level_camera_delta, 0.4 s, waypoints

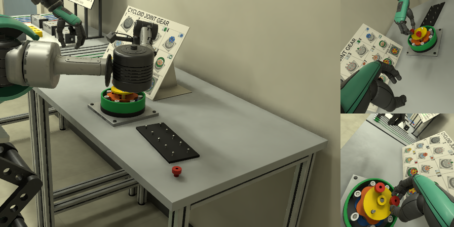R -98 505 1373, 1 100 -1, -30 1 95, 17, tips 15 30 124, 25 63 126, 6 63 125, -10 43 56, -22 42 51. L -339 447 1546, 0 100 0, -100 0 10, 36, tips 15 -21 125, 24 -72 126, 6 -72 125, -10 -40 66, -21 -39 59. Base. Camera 1469, 3 41 91, 100 -7 0

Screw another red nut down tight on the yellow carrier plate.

R499499500501590500485t503517495i498490497m500491497r499500500l501499501 L500500500500500500501t500500500i500500500m500500500r500500500l500500500 B500500500
